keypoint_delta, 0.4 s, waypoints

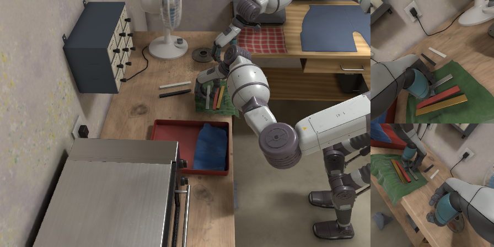R 149 979 1313, 0 100 1, -94 1 -34, 24, tips 21 36 153, 30 80 155, 6 81 154. L 61 1014 1101, 0 100 -1, 99 -1 -11, 9, tips 21 -44 153, 30 -72 155, 6 -73 155. Base. Camera 1855, -3 74 67, 100 4 0

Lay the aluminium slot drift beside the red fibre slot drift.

R500500500504500502496500499t500499501i500500500m500500500 L483499502546490496527502498t501509499i500491500m500487499 B500500500
